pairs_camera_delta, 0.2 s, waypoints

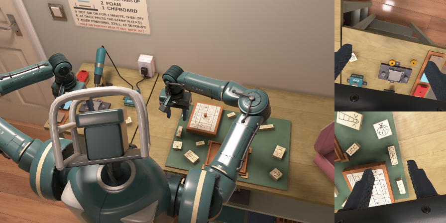R 37 17 1322, 7 65 76, -96 -16 23, 51. L -334 -16 1275, 6 64 77, -96 -17 22, 110. Base. Camera 1183, -6 -64 -77

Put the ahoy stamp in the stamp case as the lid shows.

R: position x=+7 y=+23 z=+49 grip=-26 | L: position x=+0 y=+0 z=+0 | base forward=+0 left=+0 turn_left=+0.0
